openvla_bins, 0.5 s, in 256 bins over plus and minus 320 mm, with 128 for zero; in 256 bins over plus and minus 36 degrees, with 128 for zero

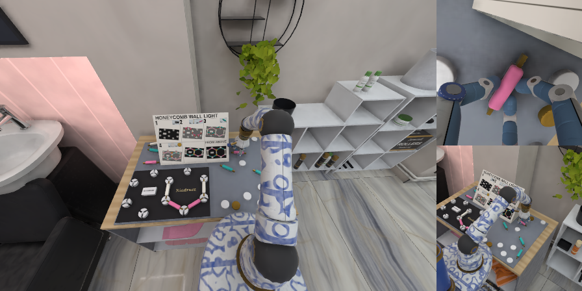R 133 38 946, -8 59 81, 7 -80 59, 19, tips 0 -20 146, 13 9 145, -14 9 145. Base. Head -4 47. Camera 748, 0 -68 -73

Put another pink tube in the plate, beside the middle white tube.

130 119 115 126 132 132 9 128 128 128 128 128 128 128 128 128 128 128 128 128 128
